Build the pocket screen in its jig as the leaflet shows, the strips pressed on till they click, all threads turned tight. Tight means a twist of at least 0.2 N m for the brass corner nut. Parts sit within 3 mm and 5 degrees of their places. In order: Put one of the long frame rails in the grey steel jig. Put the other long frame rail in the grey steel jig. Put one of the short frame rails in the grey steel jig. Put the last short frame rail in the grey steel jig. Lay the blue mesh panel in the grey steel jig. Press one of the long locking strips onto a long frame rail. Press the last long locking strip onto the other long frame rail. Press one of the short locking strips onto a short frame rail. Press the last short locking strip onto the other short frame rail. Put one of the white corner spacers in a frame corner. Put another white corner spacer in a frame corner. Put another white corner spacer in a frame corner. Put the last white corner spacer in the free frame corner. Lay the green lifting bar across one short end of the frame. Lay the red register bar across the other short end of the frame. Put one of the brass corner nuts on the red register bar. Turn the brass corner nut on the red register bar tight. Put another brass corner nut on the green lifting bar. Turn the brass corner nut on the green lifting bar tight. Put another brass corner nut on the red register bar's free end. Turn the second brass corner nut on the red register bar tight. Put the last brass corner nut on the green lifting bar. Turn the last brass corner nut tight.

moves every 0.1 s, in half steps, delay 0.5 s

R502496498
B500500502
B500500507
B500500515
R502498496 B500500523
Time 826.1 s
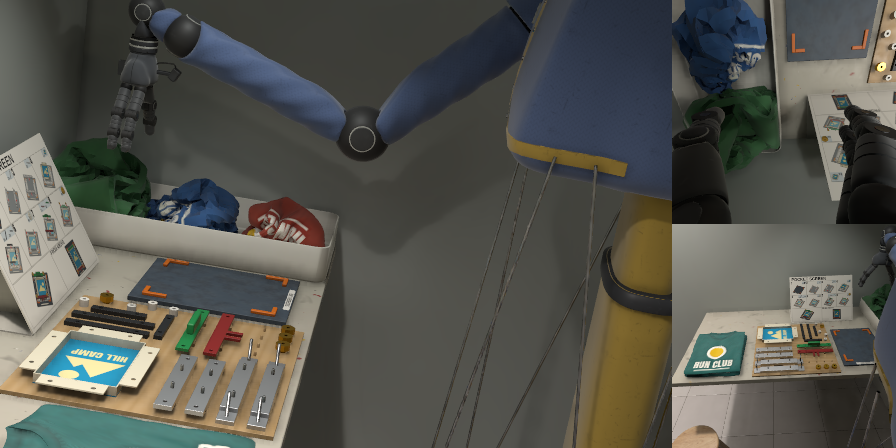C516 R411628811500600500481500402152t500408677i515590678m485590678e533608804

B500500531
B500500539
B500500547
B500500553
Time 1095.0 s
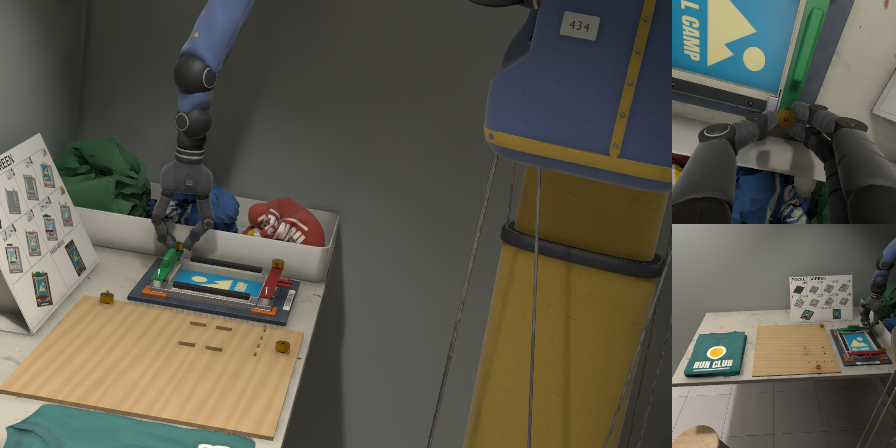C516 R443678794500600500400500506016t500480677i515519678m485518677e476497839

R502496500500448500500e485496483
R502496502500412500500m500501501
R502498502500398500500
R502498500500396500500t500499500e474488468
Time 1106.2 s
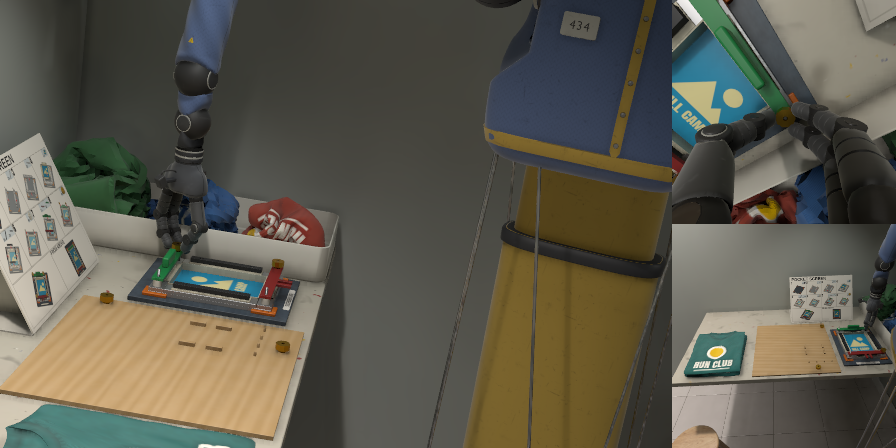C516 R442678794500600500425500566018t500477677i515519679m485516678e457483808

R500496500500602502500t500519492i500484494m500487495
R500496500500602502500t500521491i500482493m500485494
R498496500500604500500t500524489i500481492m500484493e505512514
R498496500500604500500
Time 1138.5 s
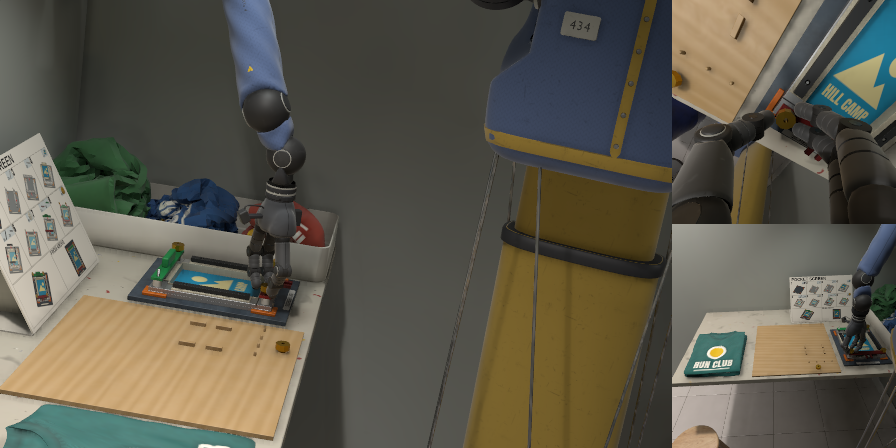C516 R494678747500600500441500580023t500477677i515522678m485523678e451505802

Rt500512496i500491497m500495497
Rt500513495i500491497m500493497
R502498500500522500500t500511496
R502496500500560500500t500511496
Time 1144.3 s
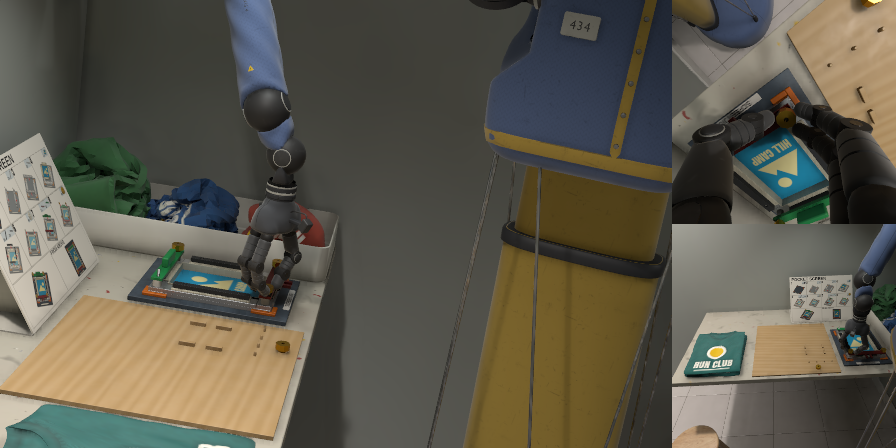C516 R494678748500600500446500416024t500476676i515522678m485522677e452505804

R500496502500402500500e503502508
R502498500500402500500
R500498498500402500500
R502498500500402500500
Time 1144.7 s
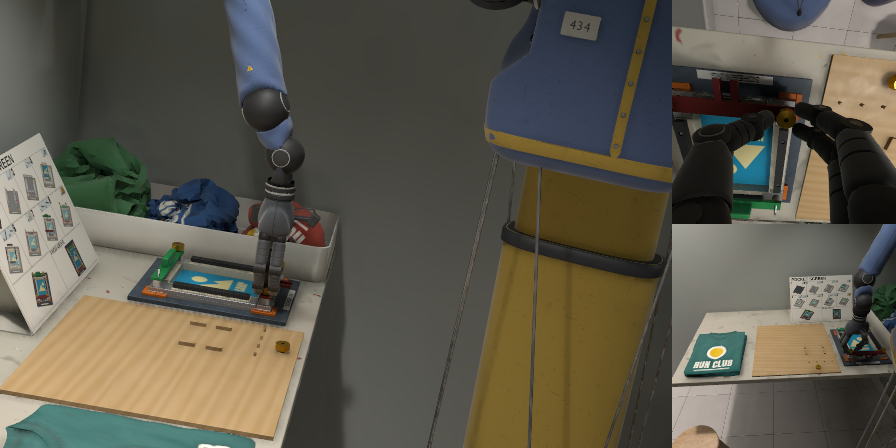C516 R493678748500600500513500401024t500476676i515522678m485522677e452505803

R502498498500402502500
R502498498500402502500
R502498498500402500500
R502496498500402500500
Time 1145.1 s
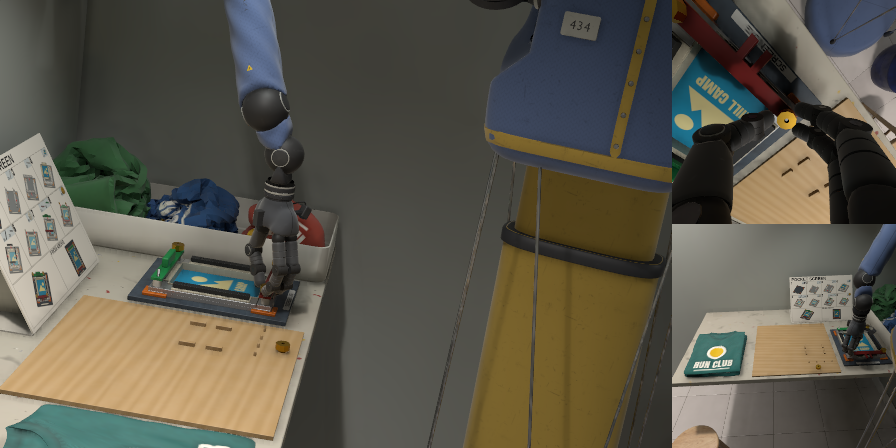C516 R493678748500600500575500434024t500476676i515522678m485522677e452505804

R504498500500400500500
R504498498500400500500
R504498500500402500500
R504496500500402500500e503500508
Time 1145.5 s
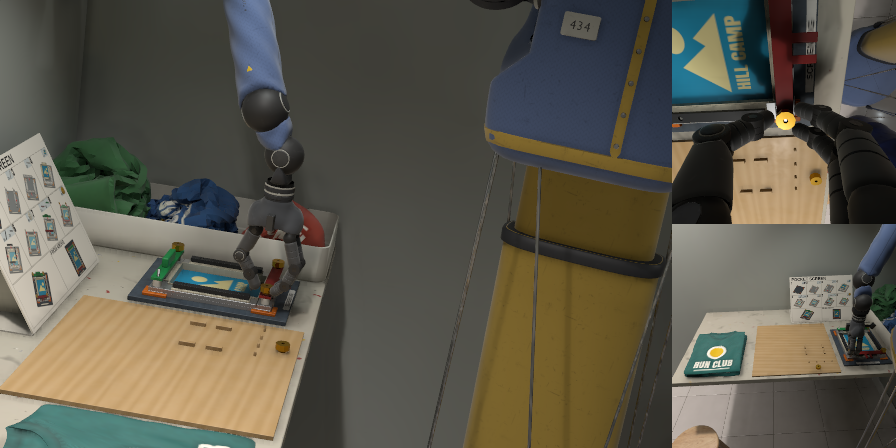C516 R493678747500600500600500498024t500476676i515522678m485522677e452505803

R504496500498402500500
R504498500498402500500
R504498504500402502500
R504498500500402502500
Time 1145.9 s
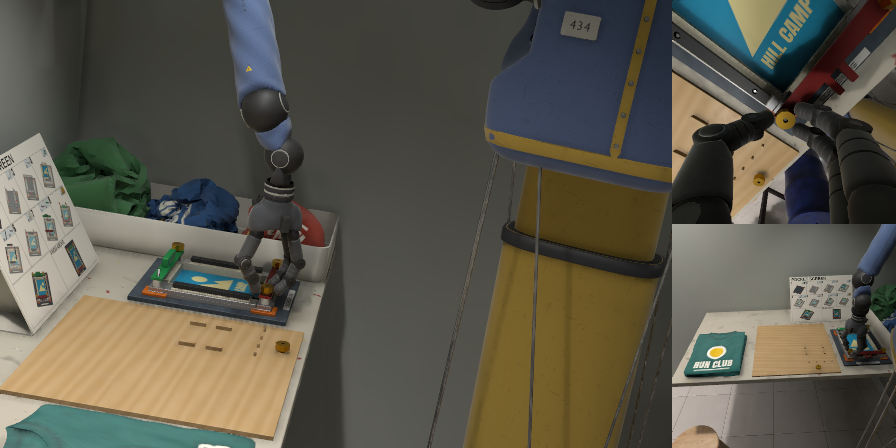C516 R493678747500600500577500564024t500476676i515522678m485522677e451505802

R504498500500402500500
R504498502500402500500
R504496502500402500500t500503500i500497500m500497500
R504496502500400500500t500504500i500496500
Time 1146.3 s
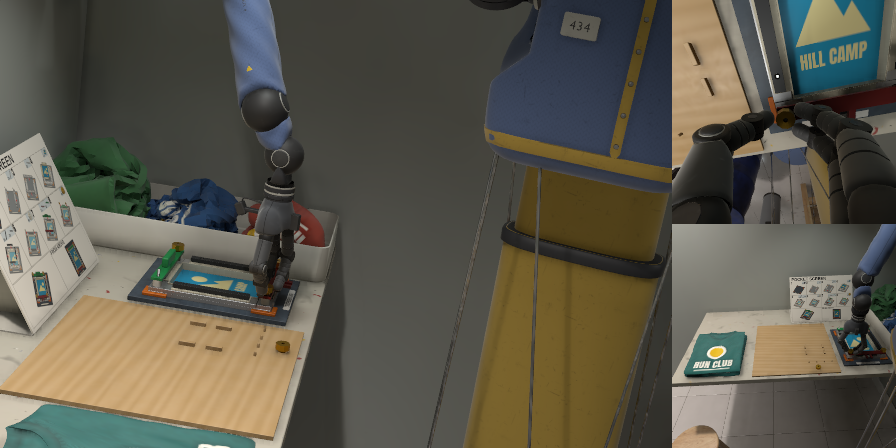C516 R493678747500600500517500599024t500476676i515522678m485522677e452505803

R504498502500402500500m500497500
R504498502500424500500t500499500i500496500m500496500
R504498502500460500500i500496500
Ri500499500m500496500
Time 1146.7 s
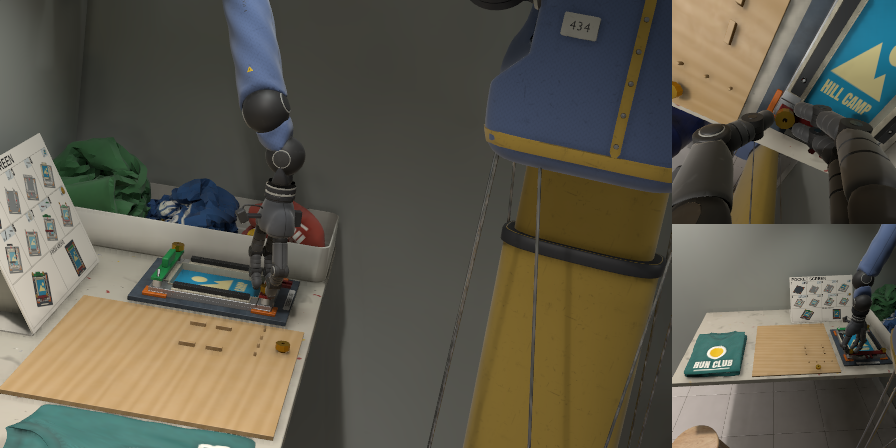C516 R494678747500600500448500586024t500476676i515522678m485522677e451505802

Rt500502500m500501500
Rt500507498i500496498m500497499
Rt500511496i500492497m500494497
R502498500500522500500t500511496i500491497m500493497
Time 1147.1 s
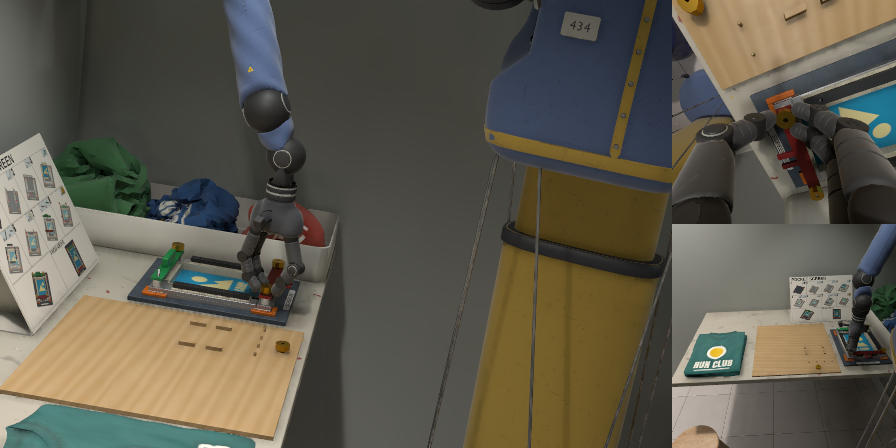C516 R494678747500600500409500541018t500478676i515519678m485519678e451505801

R502496500500560500500i500491497m500493498e503502508
R500496500500588500500
R500496498500598500500
R500496500500598502500
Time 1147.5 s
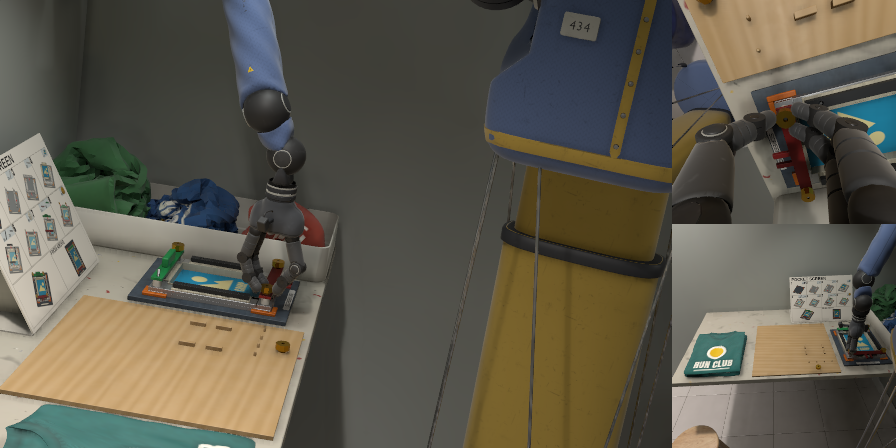C516 R494678747500600500408500539015t500480676i515518678m485517677e451505801

R500496500500598502500
R500496500500598500500
R500496500500598500500
R500496500500598500500
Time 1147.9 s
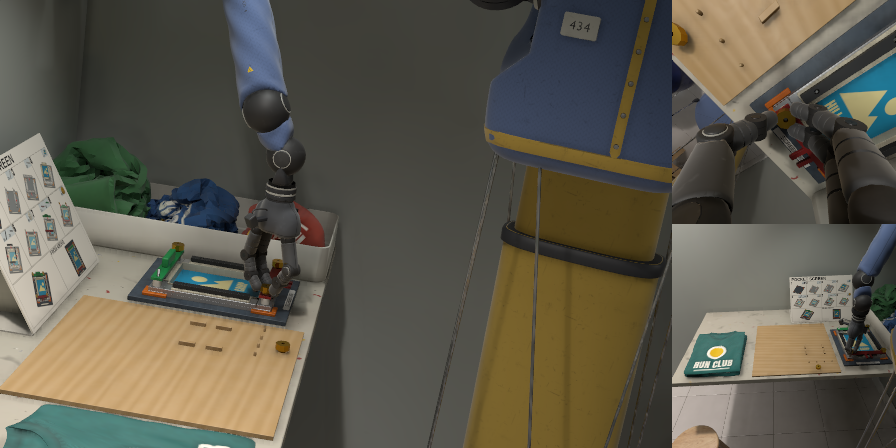C516 R494678747500600500441500581014t500480676i515517677m485516677e451505802

R500496502500600500500e503500508
R500496502500600500500
R500496502500598502500
R500496504500598502500
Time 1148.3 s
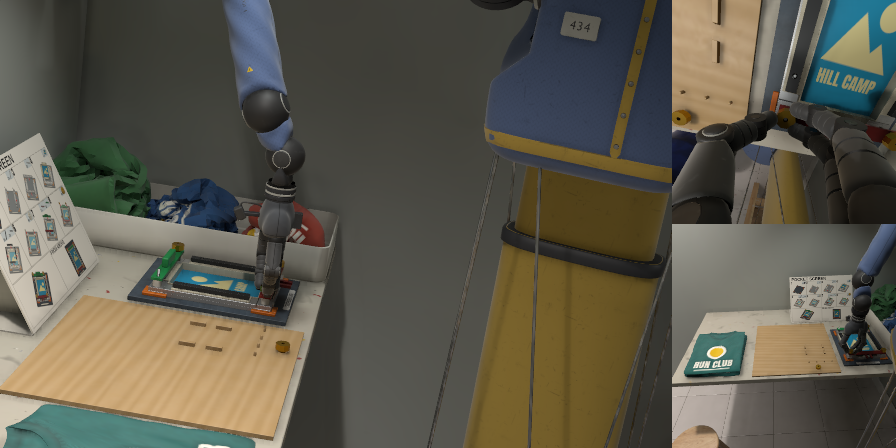C516 R494678747500600500508500600014t500480676i515517678m485516677e451505802

R500496502500598500500
R500496502500598500500
R500496504500598500500
R502496504500598500500
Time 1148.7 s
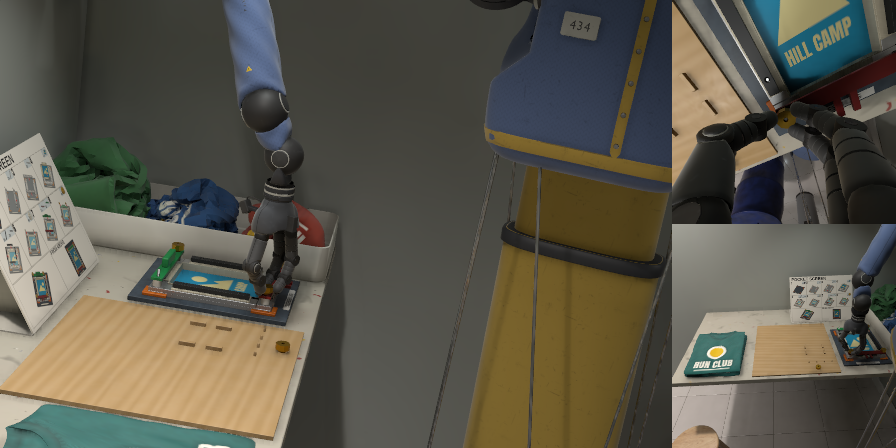C516 R493678747500600500571500570014t500480676i515517678m485516677e452505803

R502496504500598500500e502500506
R502496504500600500500
R504496502500598500500
R504496502500598500500
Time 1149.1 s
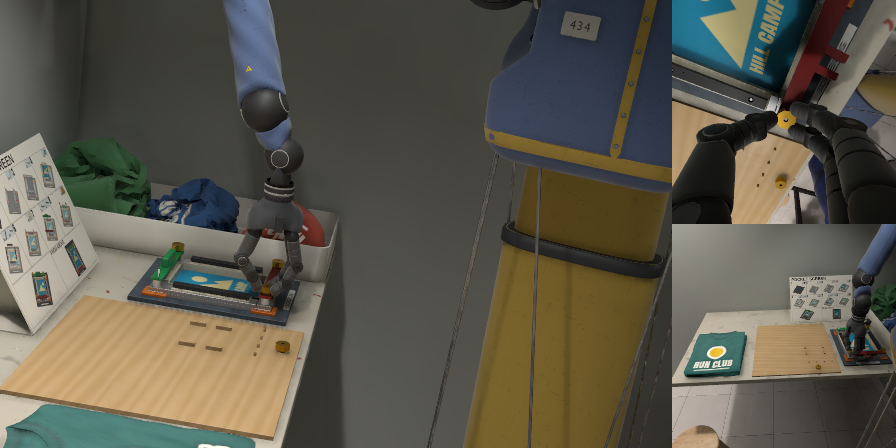C516 R493678747500600500600500507014t500481676i515517678m485516677e452505803

R504496502500598500500
R504496502500600500500e503504508
R504496502500600500500
R504496502500598500500
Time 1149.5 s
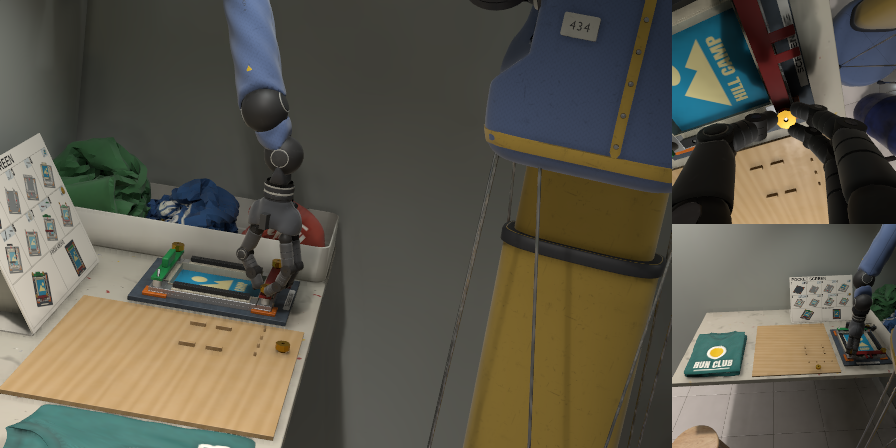C516 R493678748500600500580500440014t500481676i515517678m485516677e452505803

R504496502500598500500
R504496500500598500500
R504496500500600500500
R504496500500598500500
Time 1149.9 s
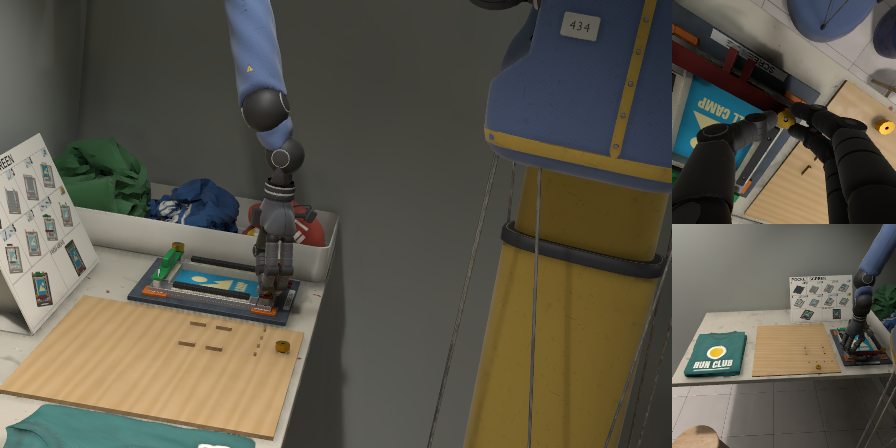C516 R493678748500600500521500402014t500480676i515517678m485516677e452505804

R504496500500598500500
R504496500500598500500t500504499i500496499m500497499
R504496498500600500500t500499500i500499500m500499500e503502508
R504496498500592500500t500498500i500502500m500502500
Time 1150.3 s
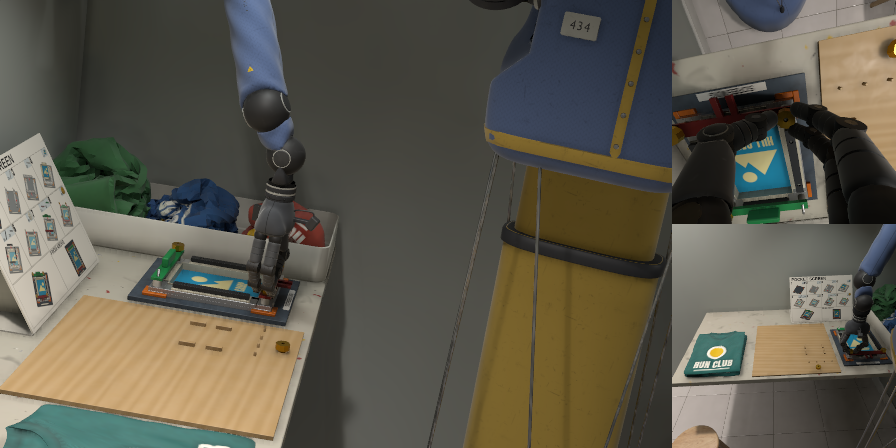C516 R494678748500600500452500412014t500480676i515517678m485516677e452505804

R502496500500560500500t500497500i500503500m500503500
hold
hold
hold
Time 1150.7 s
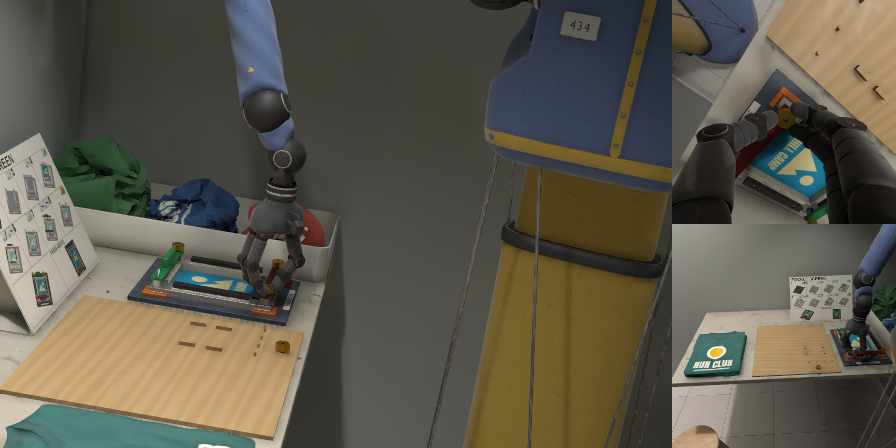C516 R494678748500600500407500464015t500480676i515518678m485517678e452506804

R502498500500460500500t500501500
R502498502500422500500
R502498502500402500500i500502500m500502500
R502496504500402500500t500499500
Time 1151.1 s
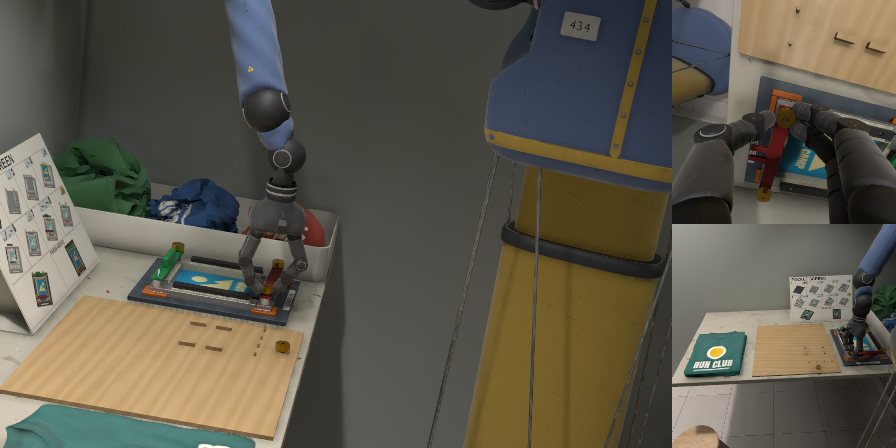C516 R494678748500600500400500490020t500477676i515520678m485519678e452506804

R502496502500402500500m500502500
R500498502500402500500
R500498502500400500500
R500498502500400500500m500501500
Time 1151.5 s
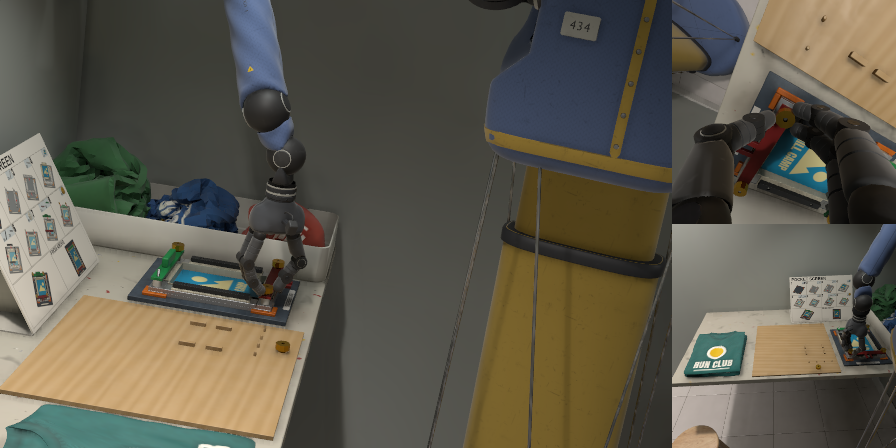C516 R494678748500600500415500448020t500477676i515521678m485520678e452506804

R500498500500402500500e503498508
R502498500500402500500
R500496498498402500500t500499501
R502498500500402500500
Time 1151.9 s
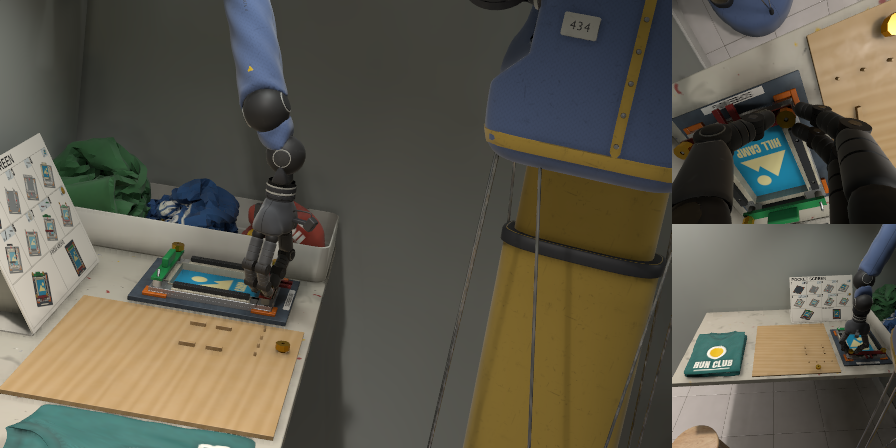C516 R494678748500600500469500405023t500477676i515522678m485522678e452505803

R500498500500402502500
R502498500500402500500
R500496498500402500500
R500498498500402500500
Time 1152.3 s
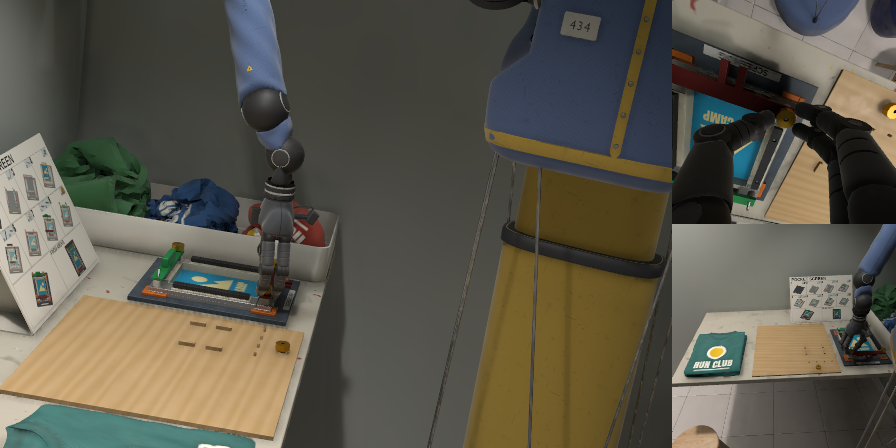C516 R493678748500600500539500408023t500476676i515522678m485522678e452505804

R502498500500402500500
R502498498500402500500e500502502
R504496498500402502500
R504496498498402502500
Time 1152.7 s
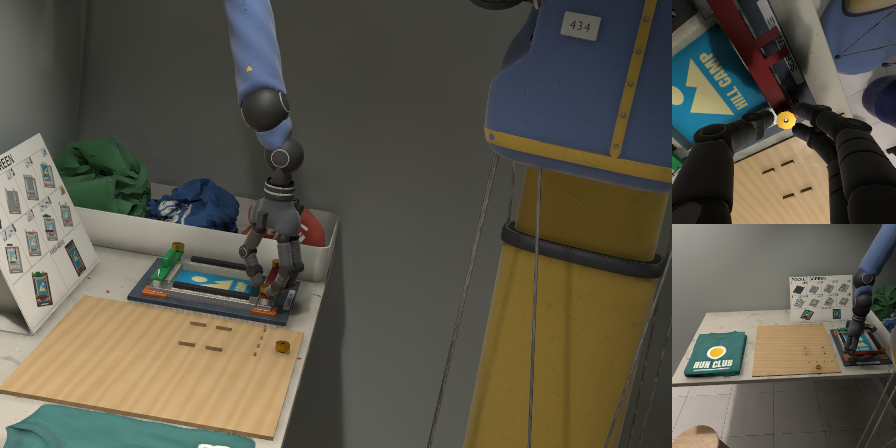C516 R493678748500600500590500456024t500476677i515522678m485522678e452505803

R504498502500402500500
R502498500500402500500
R504498498500400500500
R506498500500402500500
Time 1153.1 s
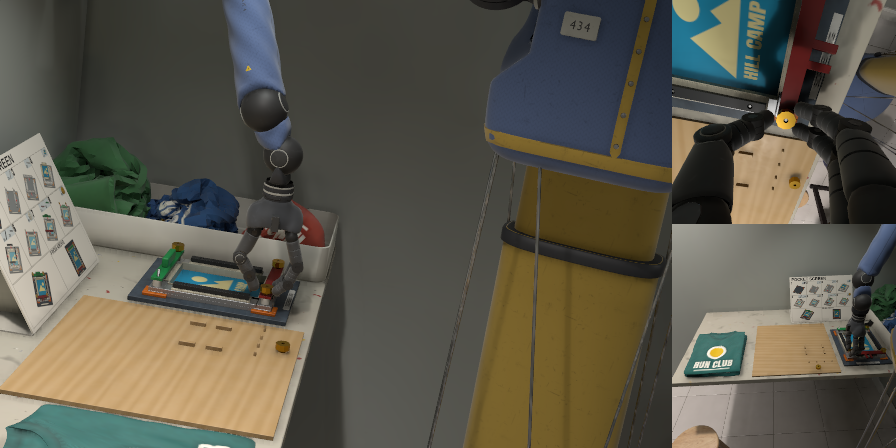C516 R493678747500600500597500525024t500476677i515522678m485522678e452505803

R504498500500402500500e500502504
R504496500500402500500
R504496500498400500500
R506498504500400500500
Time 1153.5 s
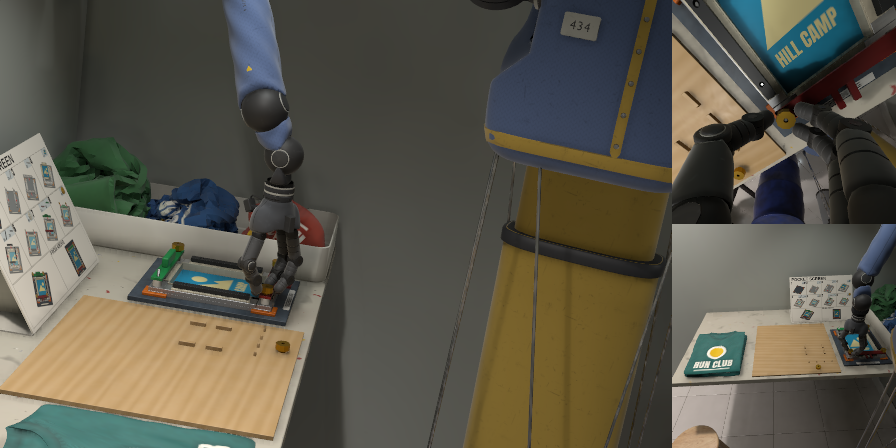C516 R493678747500600500557500582024t500476677i515522678m485523678e451505802

R504498502500402500500
R504498500500402500500t500505500i500495500m500497501
R504498502500402500500t500506500m500496501
R504498502500402500500t500506500i500495500m500495500
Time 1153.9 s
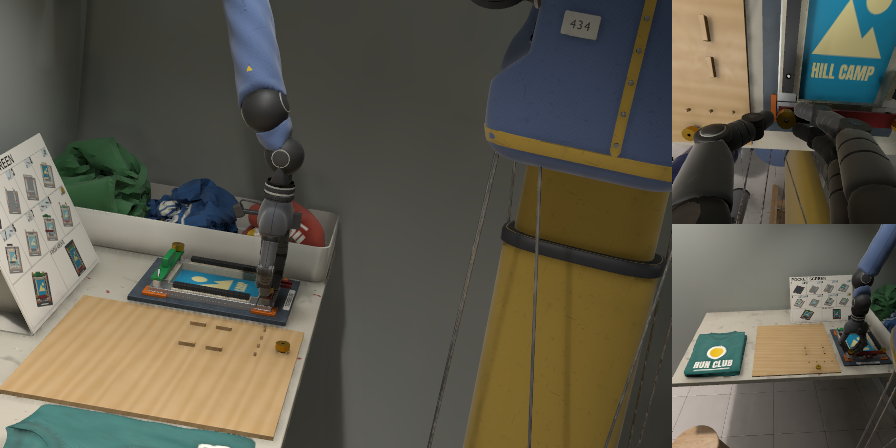C516 R494678747500600500490500599024t500476677i515523678m485523678e451505802

R504498504500422500500t500500499i500498500m500494500
R502496502500460500500i500500499m500494499
Rt500505498i500497499m500498499
Rt500510497i500494498m500497498
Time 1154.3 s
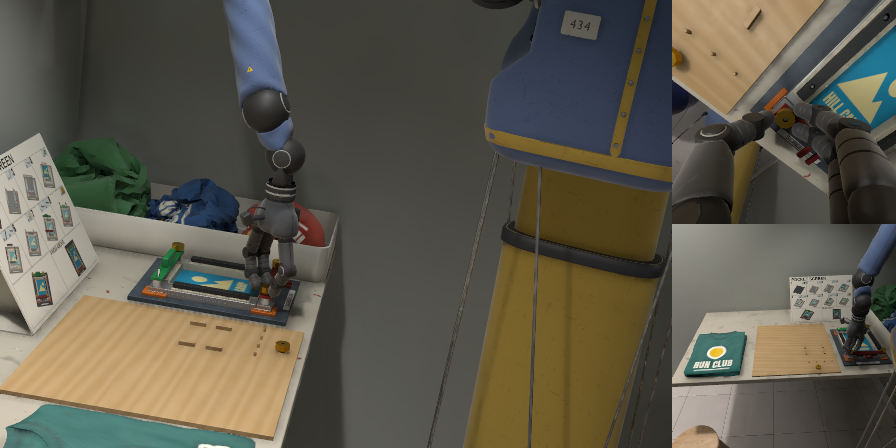C516 R494678747500600500427500569019t500478677i515520678m485521679e451505802

R504498500t500512497i500493498m500496498
R502498500498522502500m500495498e502500506
R500498500500558502500i500493498m500494498
R500498500500588500500t500510496i500492497m500493497
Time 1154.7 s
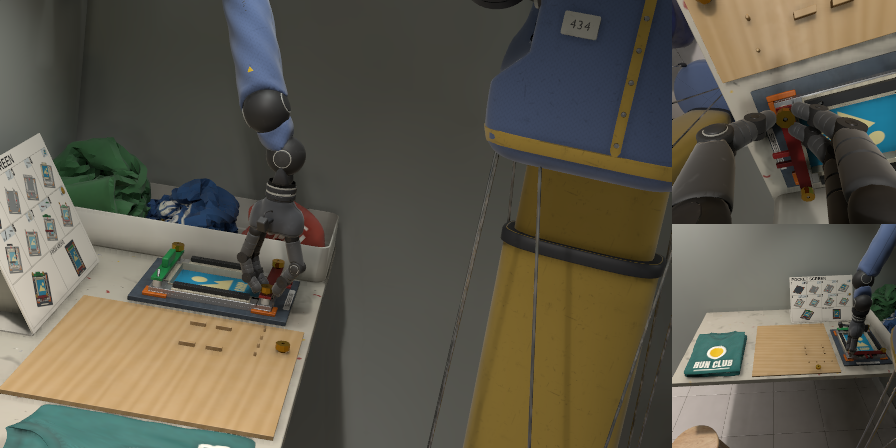C516 R494678747500600500408500539017t500478677i515519678m485517679e451505801

R500498500500598500500t500512496i500491497m500492497
R500498500500600500500t500513495
R500496500500600500500i500491497
R498496500500598500500e503500508
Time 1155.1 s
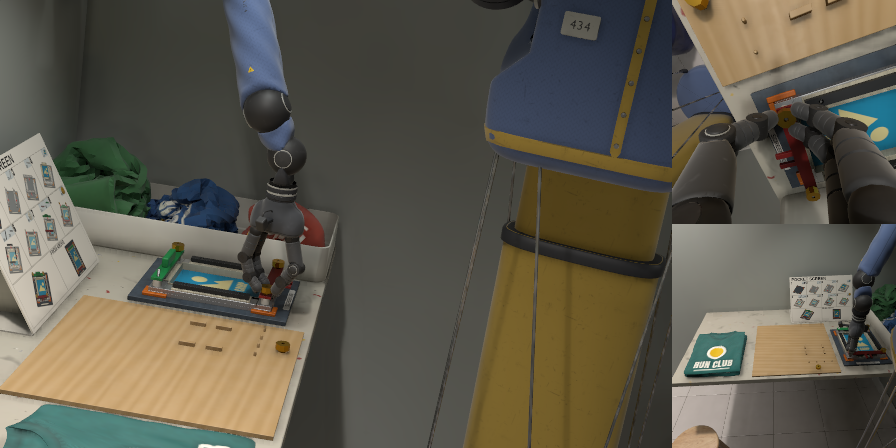C516 R494678747500600500417500555014t500481677i515518678m485517678e451505802

R498498502500598500500
R500496502500598502500
R500496502500598502500
R500498502500598500500
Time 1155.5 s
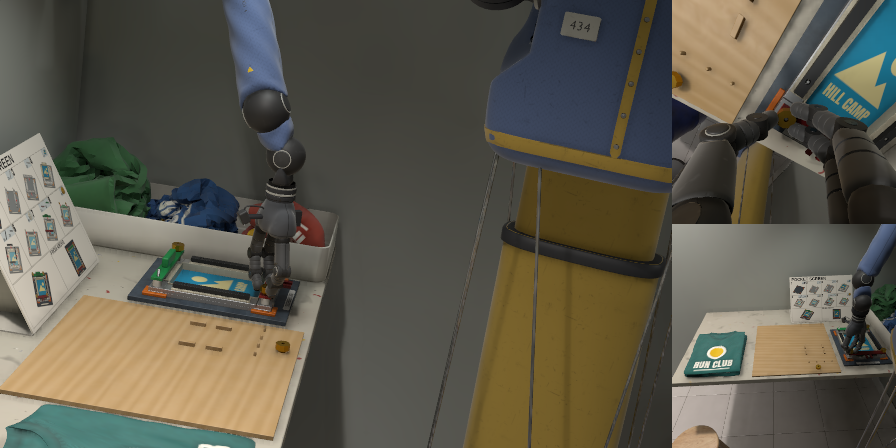C516 R494678747500600500473500596013t500481677i515517678m485517678e451505802

R500496502500600500500
R500496502500598500500
R500498502500598500500
R502496502500598500500e503502508
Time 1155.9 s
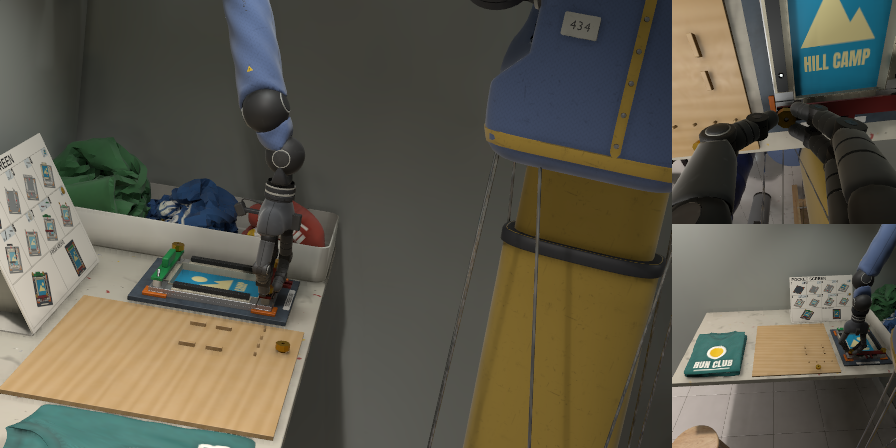C516 R493678747500600500542500591013t500481677i515518678m485517678e451505802

R502496504500600500500
R502496504500600500500
R504496504500598500500
R504496502500598500500
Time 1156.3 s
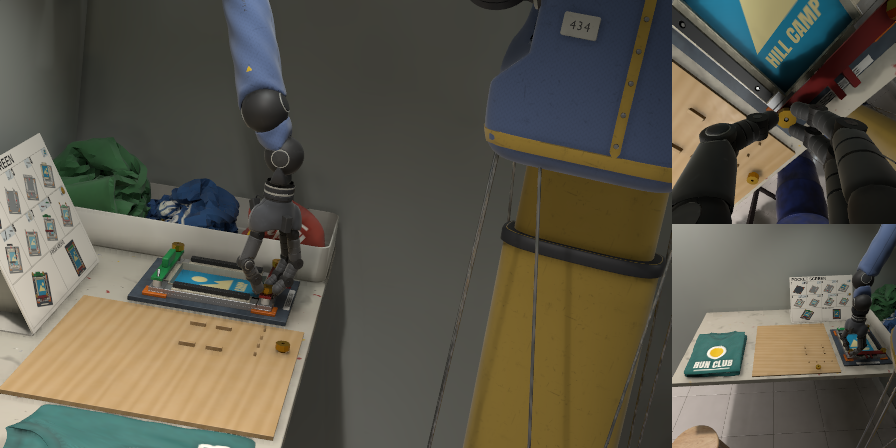C516 R493678747500600500591500541013t500482677i515518678m485517678e451505802

R504496502500598500500
R504496502500598500500
R504496502500600500500
R504496500500600500500e503502508
